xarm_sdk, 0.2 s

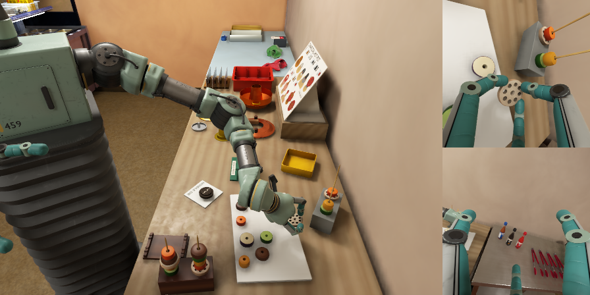R 500 -5 506, 63 77 -7, 76 -63 -14, 142, tips 0 -82 147, 71 41 147, -71 41 147. L 471 605 85, 4 69 -72, 5 72 69, 33, tips 0 17 142, 27 -9 145, -27 -8 144. Base. Camera 886 129 764, -73 38 -57, 48 88 -2
right.set_servo_cartesian([500.3, -5.3, 505.8, -118.1, -81.1, -11.2])
right.set_gripper_position(850)
right.move_thumb(0.0, -81.8, 146.7)
right.move_index(70.7, 40.8, 146.7)
right.move_middle(-70.7, 40.8, 146.7)
left.set_servo_cartesian([471.0, 604.5, 85.1, 136.5, -0.4, 176.6])
left.set_gripper_position(197)
left.move_thumb(0.0, 17.0, 141.9)
left.move_index(26.9, -8.5, 144.6)
left.move_middle(-26.9, -8.0, 144.5)
base.move(0.0, 0.0, 0.0)

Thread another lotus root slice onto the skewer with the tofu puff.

right.set_servo_cartesian([500.0, -5.4, 505.8, -117.3, -81.1, -12.1])
left.set_servo_cartesian([466.3, 621.2, 132.5, 138.0, -0.6, 166.0])
left.set_gripper_position(110)
left.move_thumb(0.0, 16.5, 141.4)
left.move_index(10.0, -6.0, 139.0)
left.move_middle(-9.1, -5.7, 138.1)
base.move(0.0, 0.2, 0.0)
